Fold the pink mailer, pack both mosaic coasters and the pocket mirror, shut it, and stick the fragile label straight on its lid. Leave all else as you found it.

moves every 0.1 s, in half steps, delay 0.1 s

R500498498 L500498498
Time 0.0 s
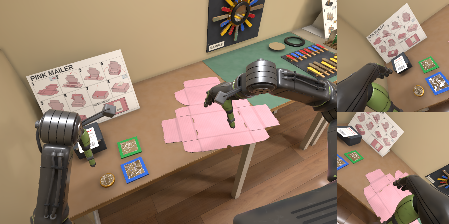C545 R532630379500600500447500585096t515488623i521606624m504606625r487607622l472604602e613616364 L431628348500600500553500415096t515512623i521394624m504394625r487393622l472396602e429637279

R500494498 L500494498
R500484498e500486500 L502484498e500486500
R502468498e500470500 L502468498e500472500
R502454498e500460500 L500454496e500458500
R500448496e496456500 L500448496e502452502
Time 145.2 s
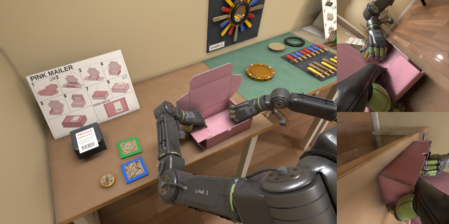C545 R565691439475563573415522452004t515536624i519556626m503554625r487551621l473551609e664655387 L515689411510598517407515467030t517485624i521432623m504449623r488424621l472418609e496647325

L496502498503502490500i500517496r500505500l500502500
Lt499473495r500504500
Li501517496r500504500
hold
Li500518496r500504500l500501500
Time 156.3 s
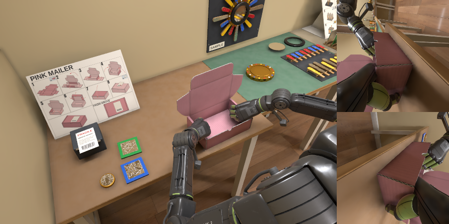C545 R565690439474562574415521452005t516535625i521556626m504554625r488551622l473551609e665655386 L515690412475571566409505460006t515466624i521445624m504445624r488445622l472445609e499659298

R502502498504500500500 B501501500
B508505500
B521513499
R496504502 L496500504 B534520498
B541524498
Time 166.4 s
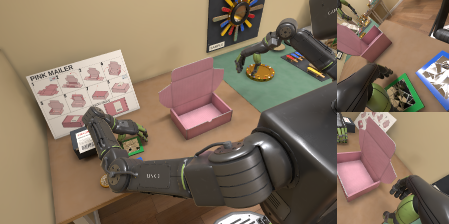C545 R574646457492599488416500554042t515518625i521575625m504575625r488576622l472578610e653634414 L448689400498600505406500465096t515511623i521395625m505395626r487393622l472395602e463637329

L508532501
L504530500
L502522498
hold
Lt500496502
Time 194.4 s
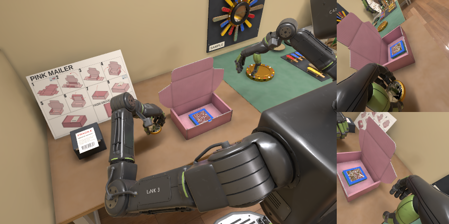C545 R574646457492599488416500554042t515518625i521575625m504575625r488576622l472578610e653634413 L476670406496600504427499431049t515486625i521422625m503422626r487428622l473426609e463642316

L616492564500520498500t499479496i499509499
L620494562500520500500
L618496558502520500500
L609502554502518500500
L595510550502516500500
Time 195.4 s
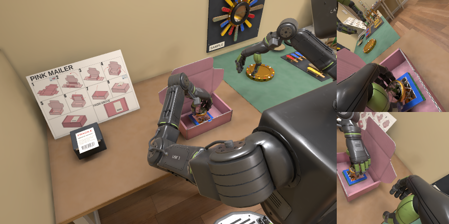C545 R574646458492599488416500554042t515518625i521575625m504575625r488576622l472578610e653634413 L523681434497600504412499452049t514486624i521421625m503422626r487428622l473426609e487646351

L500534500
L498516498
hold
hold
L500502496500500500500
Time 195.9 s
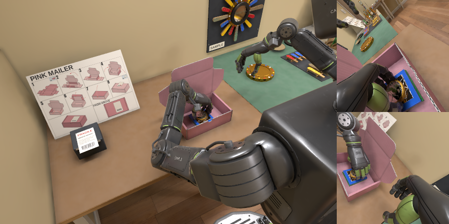C545 R574646457492599488416500554042t515518625i521575625m504575625r488576622l472578610e653634413 L523687435497600505412500452049t514486624i521421625m503422626r487428622l473426609e489648351

hold
L498498498500500500500
Lt502479496m502511497
L500498498
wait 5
R498498496 Lt501480497
R493504493502492498500 Lt500491499i500504500m500505499
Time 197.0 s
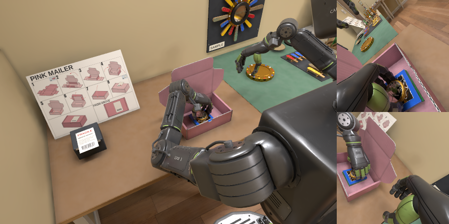C545 R574646457492599488416500554042t515518625i521575625m504575625r488576622l472578610e653634413 L524687435497600505412500452049t514486624i521422625m505422626r487428622l473426609e489648351

R485510489504482498500 Lt500501500i500499500m500499500
R477516486506472497500 L498498498t500502500i500498500m500498500r500497500l500497500
R470520481508466497500 L498496498t500504500i500496500m500496500r500495500l500495500
R464524477508458497500 L498480496t500510500i500489500m500490500r500482500l500486500
R460528476510452497500 L500460496t500509500r500485500l500485499
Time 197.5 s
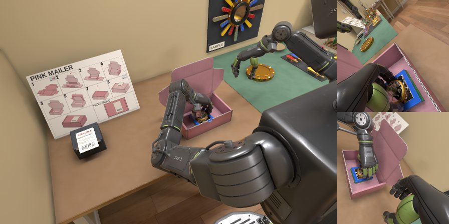C545 R570650455496599491407500537042t515518625i521575625m504575625r488576622l472578610e650635414 L523687435497600505412500452054t514489624i521419625m504419626r487426622l473424610e489648351

R455530472510448497500 L500436496500498500500t501505500i500495500m500494500
R455532472510448497500 L497418494500496500500t501500500
R457532474510450497500 L493408489500484498500
R462536475510452497500 L486404479502468496500
R466538477510458497500 L479398470503450492500
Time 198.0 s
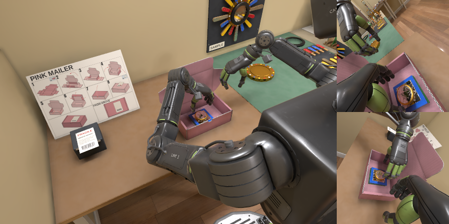C545 R559659449502600499400502492042t515518625i521575625m504575625r488576622l472578610e640637416 L523670434498600505415500447070t515496624i521411625m504411626r487411622l473409608e485644352

R470538479508464499500 L475392464505434490500
R476542482506472499500 L475390468507426489500
R485548487504480500500 L478390478511424489500
R493552493502488500500 L481392494515424491500
R498552496502494500500 L485398507519426492500
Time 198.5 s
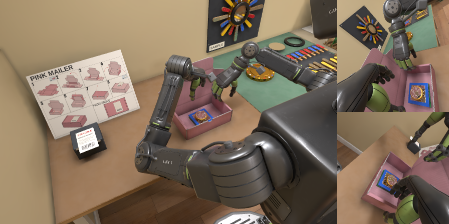C545 R551671445503600506408505462042t515518625i521575625m504575625r488576622l472578610e632639416 L517642427502599512459512409069t515495624i521411625m504411626r487411622l473409608e478642346

R500552496 L488410525526428496500
R500548498500498500500 L490430541528432499500
R500546498 L485454558530436503500
R500542498 L482478570531444507500e531488535
R500536496 L486496564527460508500e514484523
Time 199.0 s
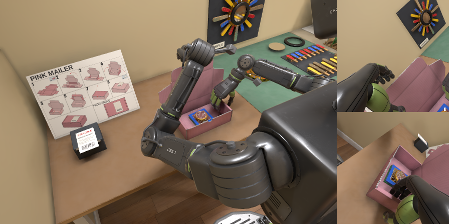C545 R551685445503600506409505459042t515518625i521575625m504575625r488576622l472578610e630644413 L512621436491594534522535409069t515495624i521411625m504411626r487411622l473409608e484637357

R500530496 L488502547519474506500e507488513
R500526498 L492504523510486505500
R502522498
R504520498
hold
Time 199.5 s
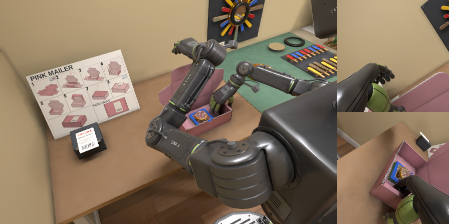C545 R550691445501600506409504459041t515518625i521573624m504575625r488576622l472578610e630646411 L509620447478587544539549422069t515495624i521411625m504411626r487411622l473409608e486635360

R506520499i500503502
Ri499504502
Ri499505502m501501501
Ri499506502 L500498500
Ri500507502 L498498502
hold
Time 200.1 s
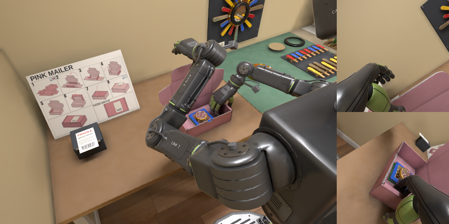C545 R550691445500600506409503459041t515518625i521572625m504575625r488576622l472578610e630646411 L509620447478587544539549422069t515495624i521411625m504411626r487411622l473409608e486635360

Ri500508502m499500500
hold
Ri499509501
Ri499510501
R506520499 L498504500t500488500i500512500m500512500r500511500l500512501
R506514499i499510501 L498512500500500498500
R504512498i499510501 L498522500498500498500t500489500i500511500m500512500r500511499l500511500
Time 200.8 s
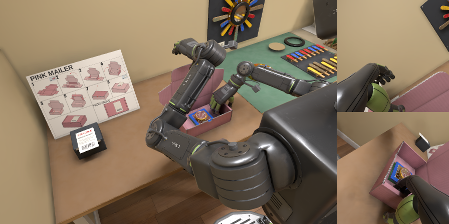C545 R551691445500600506409503458042t515518625i521574625m504575625r488576622l472578610e630646411 L509621447478587544539549422058t515490625i521417626m504416626r487416622l473416610e486635360

Ri499510501 L498530500t500490500i500512500m500513500r500513499l500509499
L498534498t500491500i500512500m500512500r500512500l500510500
Ri500510501 L498534496500498498500t500491500i500506500m500506500r500507500l499506500
L498534498t500501499i500502499m500502499r500504500l500505500
L498536500498500498500t500495499i500504499m500503499l500503500
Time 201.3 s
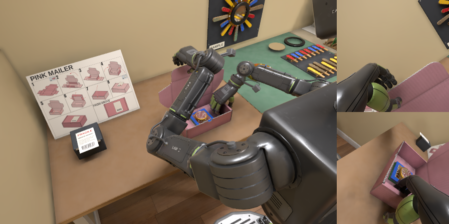C545 R551691445501600506409503458042t515518625i521575625m504575625r488576622l472578610e630646411 L508630448479588542540548422028t515476625i521432626m504432626r487432622l473429609e487639357

L496532498t500496500i500503500m500502500
L498524498t500493499i500502500m500502500
L498516498t501487497i499506499m500503499
Ri500511501 Lt500498500i500501500m500501500
L500500498t500494499i500504499m500502499
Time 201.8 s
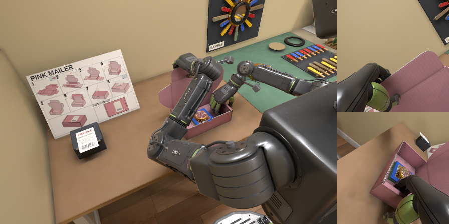C545 R551691445501600506409503459042t515518625i521575625m504575625r488576622l472578610e630646411 L508637448479588542540547421015t516467623i521438625m504436625r487434621l473432609e487643354

Lt499506502i500496501m500498501
hold
hold
Li500499500
L498498498
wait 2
L498498498t500495500i500504500m500506500r500505500l500505500
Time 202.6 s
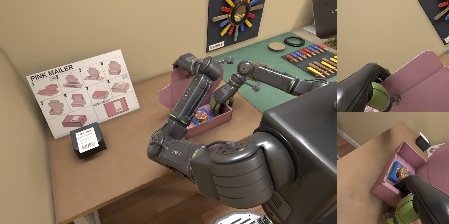C545 R551691445501600506409503459042t515518625i521575625m504575625r488576622l472578610e630646411 L508637448479588542540547421022t515471624i521435625m504434626r487434621l473432609e487643354

hold
Ri500512501 Lt500495500i500505500m500506500r500505500l500505500
Ri500512500 Lt500495500i500505500m500506500r500505500l500505500
Lt500496500i500505500m500506500r500505500l500505500
Lt500496500i500505500m500506500r500505500l500505500
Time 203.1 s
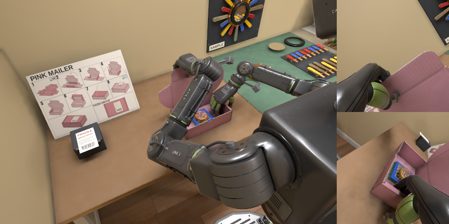C545 R551691445501600506409504459042t515518625i521575625m504575625r488576622l472578610e630646411 L508637448479588542540547421009t515465625i521441625m504442626r487440622l473439609e487643354

Lt500501500i500505500m500506500r500505500l500499500
Ri500511501 Li500505500r500505500
Rm501500500 Lt500500499i500505500r500505500
Lt501489497i500503498m500502498r500506500l500501500
Lt502480494i500506497m500503497
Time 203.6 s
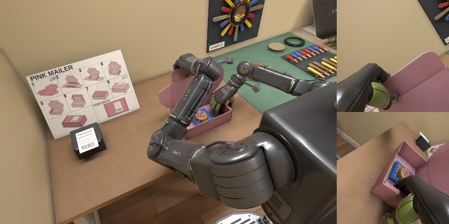C545 R551691445501600506409504459043t515518625i521576625m504575625r488576622l472578610e630646411 L508636448479589542540547421003t515467625i521447626m504449626r487448622l473439609e487643354

Lt503475491i499507496m500504497r501504499
Lm500506497r502506497l500502499
Ri500510502 Lt502479492i499507497r502508497
Lr501507497
hold
Lr502508496
hold
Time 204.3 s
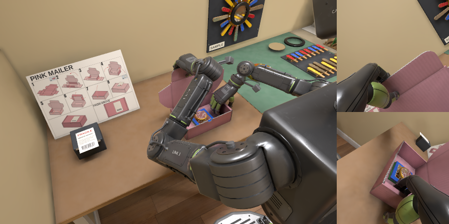C545 R551691445501600506409503459042t515518625i521575626m505575625r488576622l472578610e630646411 L508637448479589541540546421000t515463624i520449624m504449625r486448623l472442609e487643354

L498498496506498503500
Ri500511500 L499500494517498509500
L499504494529498513500e489522471
L501506492538498519500
L501510492544498520500
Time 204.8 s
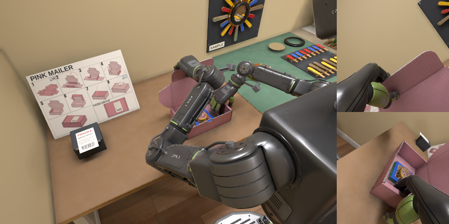C545 R551691445501600506409503459042t515518625i521575625m505575625r488576622l472578610e630646411 L508637447473580554536560429000t515463624i520449624m504449625r487449623l472441609e486645351

L501514492546498522500
L499516494546498524500e502530456
L498520496546498524500e505524463
L498522498546498522500e507522471
L496524500546498522500e513520483
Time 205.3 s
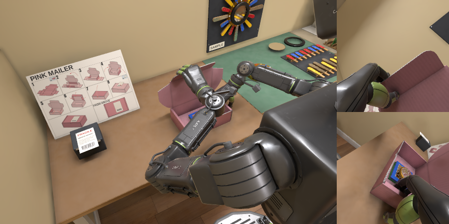C545 R551691445501600506409504459043t515518625i521576625m505575625r488576622l472578610e630646411 L508638447459544580520590460000t515463624i520448624m504449625r487448623l472441609e485653340

L496528502546500522500e514514495
L494530505546500522500e517506509
Ri500510501 L494528505542498520500e520502520
L494526505533498515500t502481493m501508496r501510495
L496520502521500508500
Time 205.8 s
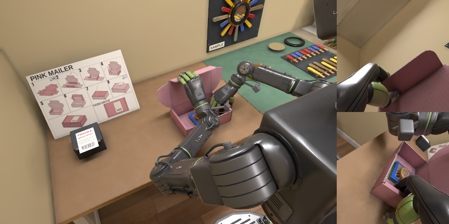C545 R551691445501600506409504459043t515518625i521576625m505575625r488576622l472578610e630646411 L508641447454500589500600499000t515461624i520447625m504448626r487447623l472441609e488655340

L496514502508500503500
hold
Lt502482493r503511495
Ri501510501
L498500500500500500500
hold
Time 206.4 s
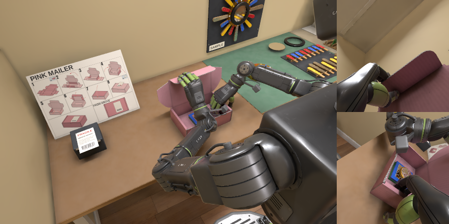C545 R551691445501600506409504459043t515518625i521576625m505575625r488576622l472578610e630646411 L508642448455493589496600506000t515461624i520447625m504448626r486447623l472441609e490655342

Ri501509501
hold
L500498498500500500500
hold
Ri500510501 L498500500
Li500507498r503511494l500499501
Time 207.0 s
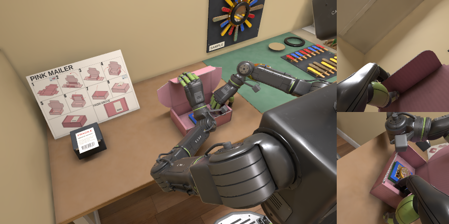C545 R551691445501600506409504459042t515518625i522575625m505575625r488576622l472578610e630646411 L508641447455492589494600505000t515461624i520448625m504448625r486448623l472442609e489655341

Rt500501500i500504501r500497500l500497500 Lt501487495i500505498m500506497r502508496
Rt500506499i500498500m500499500 Lt500496499i500501499m500502499r500502499l500500499
Rt500510498i500495499m500497499 Lt500501500i500499500m500499500r499499500l500499499
Rt500512498i500494499m500496499 Lt500503500i500496500m500496500r500497500l500497499
Rt501509498 Lt500505500i500495500m500494500r501496499l499496500
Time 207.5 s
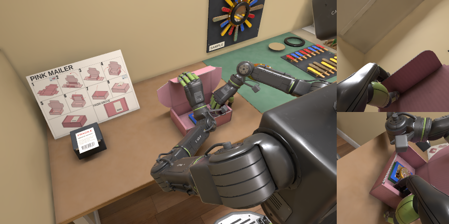C545 R550691445501600506409503459036t515523624i521573625m505574625r488574622l472575610e630646411 L508641448455492589494600506001t515462624i520446625m504447626r486447623l472441608e489655342

Ri500495500m500497500 Lt500519500i500483500m500478501r501479499l500485501
Rt499491502i500501501m499500501 Lt500516500i500479500m500482500r501481498l500485501
Rt499490502 Lt500511500i500480499m500488499r501490499l500486500
Ri500501501 Lt500506500i500494500r501496499l501489499
Rm500501500 L500500500i500503500r500499500l502492499
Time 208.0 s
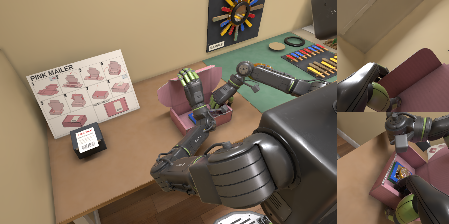C545 R550691445501600506409503459032t515525624i521572625m504571625r488573622l472575610e630646411 L508641447455492589495600506036t515477624i521424625m504427626r487428621l472423609e489655342

Ri500501501 Lt501504500
Ll502500500
Ri500501501 L502498498498500496500t501500500i501500500r500504500l500507501
L505496488487498489500t501492499i500502500m500502500l499513501
Ri500501501 L510490473474498482500t501484497i500506499m500504499l499502501
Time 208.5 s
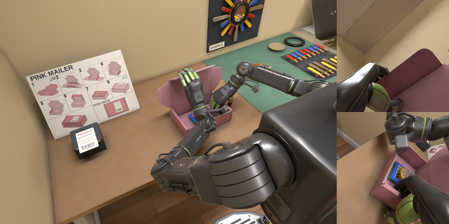C545 R550691445501600506409503459036t515522624i521572625m504572625r488573622l472575610e630646411 L508641447455494589496600505038t515480624i521426625m504428625r488428621l473417609e489655341

L514470459464500479500t501478495i500510499m500505499r500497500l500502500
R506508499 L520448452458502478500t499506501i500500501m500498500l500502500
R506488501 L520436454460502477500e488502483
R506460503 L514438459462504479500i500495501e490492503
R503418506 L495452470464506477500e483484508
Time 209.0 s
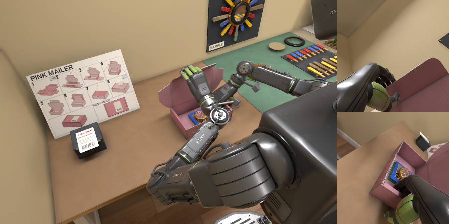C545 R551690445502600506409504459037t515522624i521573626m504572625r488573622l472575610e630646411 L512634438457531585515595473028t515472623i521429625m504429625r488427621l473424609e486658333

R500394504502504500500i500499499 L472470478465508471500e476480504
R506398503500516500500 L443488487463512463500e471482491
R514412505498526500500 L423500493458518456500e454472484
R523420506496542502500 L417504497458520452500e449464487
R529422507496554502500 L416504500458518452500e465472495
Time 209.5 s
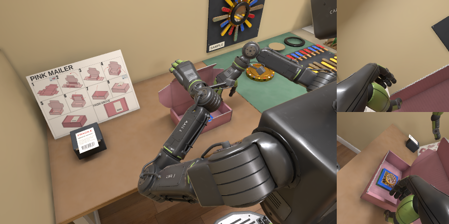C545 R553667446503600506405504469036t515522624i521572625m504572625r488573622l472575610e633639416 L502629433481569570536572440036t515478624i521428626m504427625r488427621l473425609e479653332

R533422511492564505500 L414506500455518450500e485480509
R534416521487574507500 L406508500451520444500e476464520
R529420536479580510500 L406510500453520442500e464446527
R521430550471580515500 L416510500457518448500e469442533
R510444563466576519500 L442516503466516461500
